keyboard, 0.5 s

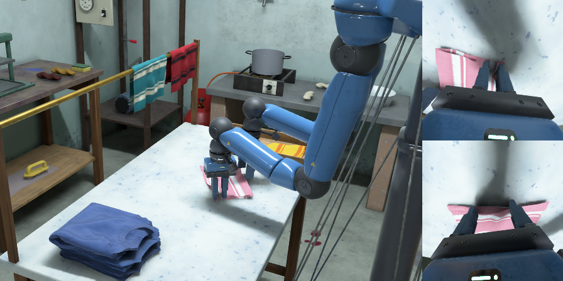R 153 719 1445, -5 100 -1, 26 0 -96, 70. L 61 745 1315, 3 100 0, -97 3 -23, 20. Base. Camera 759, 2 39 92, 100 -5 0

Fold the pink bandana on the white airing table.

L> a3 s1 z3
